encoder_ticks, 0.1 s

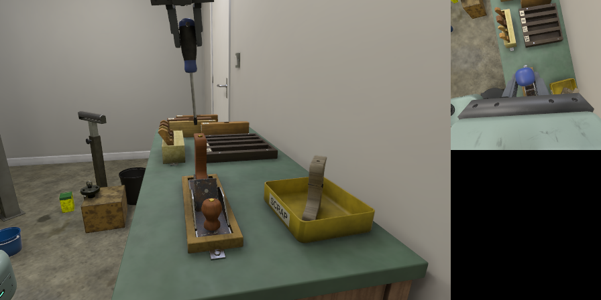R joints -31 11 -12 75 26 79 -67, 495 274 343, 11 47 -88, 99 -10 7, 32. Torso joints 419. Camera 464 -307 287, 17 94 -30, 98 -18 0
1696,2169,1916,2907,2349,2941,1286,32,419

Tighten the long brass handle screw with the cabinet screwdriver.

1717,2165,1920,2937,2409,2904,1235,0,419
